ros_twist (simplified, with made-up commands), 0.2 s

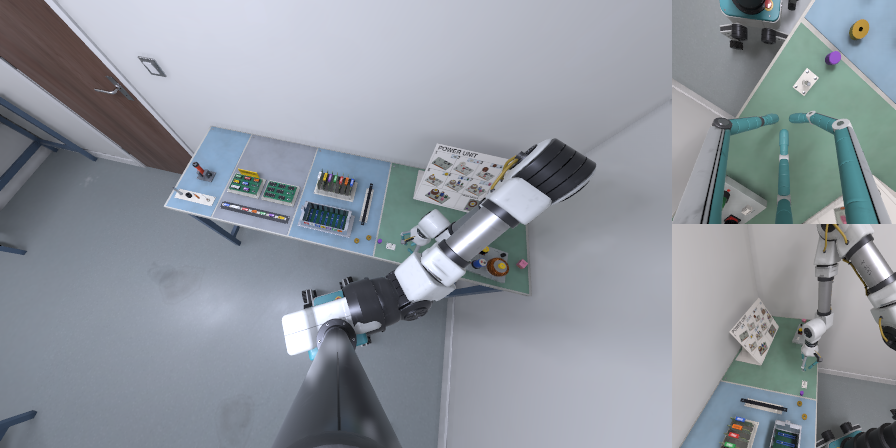R 211 -424 921, 0 -2 -100, 92 -40 0, 19, tips 0 -16 200, 14 8 200, -14 8 199. Base. Camera 34 -26 1927, 35 -9 -93, -27 -96 -1

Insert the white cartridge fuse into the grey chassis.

twist: {linear: {x: 0.088, y: 0.155, z: -0.035}, angular: {x: 0.04, y: 0.00, z: 0.34}}
gripper: {position: 0.019}
thumb: {thumb_x: 0.000, thumb_y: 0.000, thumb_z: 0.000}
index: {index_x: 0.000, index_y: 0.000, index_z: 0.000}
middle: {middle_x: 0.000, middle_y: 0.000, middle_z: 0.000}
cmd_vel: {linear: {x: 0.000, y: 0.000}, angular: {z: 0.00}}
